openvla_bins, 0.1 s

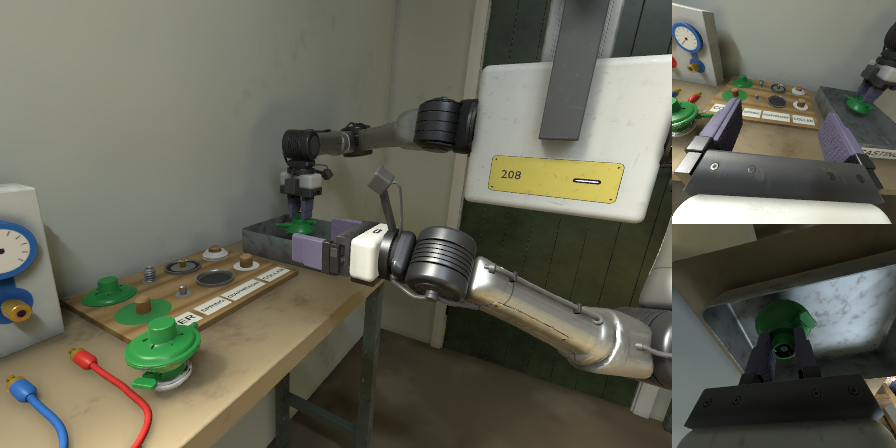R -92 -28 868, -4 96 27, 87 16 -47, 26. L -21 22 493, -87 -16 47, 49 -22 84, 94. Base. Camera 294, 4 -96 -27

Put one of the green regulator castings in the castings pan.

128 134 130 128 128 128 0 128 128 128 128 128 128 255 128 128 128
